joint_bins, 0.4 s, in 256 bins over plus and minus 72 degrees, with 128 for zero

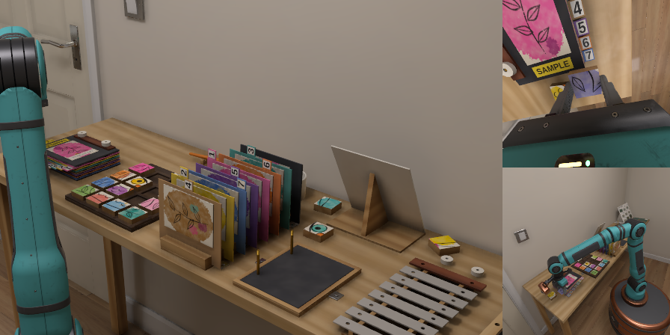R joints -47 9 97 0 74 -30, 524 503 83, -1 0 -100, -98 22 1, 49. Camera -798 -1003 817, 79 47 -40, 51 -86 0

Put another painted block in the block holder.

136 120 135 128 129 142 90
